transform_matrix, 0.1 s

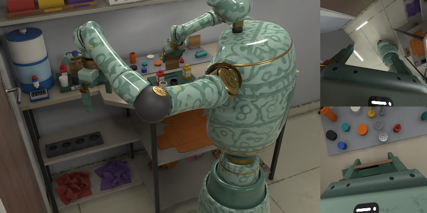R 474 -369 103, 33 -37 -87, -71 -70 3, 79. L 413 410 324, 0 0 -100, 0 -100 0, 110. Base. Camera -135 1150 889, 34 -76 -56, -92 -39 -3
right matrix: 0.621 -0.710 0.332 0.474 -0.608 -0.704 -0.367 -0.369 0.494 0.026 -0.869 0.103; gripper: 0.079
left matrix: 1.000 0.001 -0.001 0.413 0.001 -1.000 0.001 0.410 -0.001 -0.001 -1.000 0.324; gripper: 0.110
base: 0.000 0.000 0.000

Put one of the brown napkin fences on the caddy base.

right matrix: 0.626 -0.704 0.335 0.480 -0.603 -0.710 -0.365 -0.340 0.495 0.027 -0.869 0.096; gripper: 0.069
left matrix: 1.000 0.001 0.000 0.412 0.001 -1.000 0.000 0.410 0.000 0.000 -1.000 0.324
